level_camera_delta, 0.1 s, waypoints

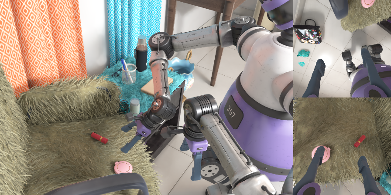R -48 871 839, -65 76 -2, -5 -2 100, 94. L 160 725 612, 0 100 0, -19 0 98, 100. Camera 1054, 2 62 78, 100 -4 0

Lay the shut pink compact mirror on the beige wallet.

R495526442497493494500 L500500500
